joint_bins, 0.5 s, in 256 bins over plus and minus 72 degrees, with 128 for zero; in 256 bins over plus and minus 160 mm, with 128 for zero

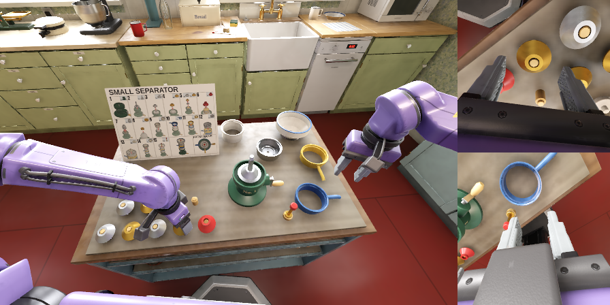R joints 156 64 33 119 83 101 -150, 422 -302 234, 0 0 -100, -36 -93 0, 40. L joints 132 47 37 142 -68 -67 63, 318 172 81, 0 0 -100, 58 81 0, 75. Torso joints 659. Base. Camera 127 5 641, 65 4 -76, 6 -100 0

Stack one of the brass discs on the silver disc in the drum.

128 128 128 128 128 128 128 107 116 122 124 124 111 137 131 204 128 128 128 128
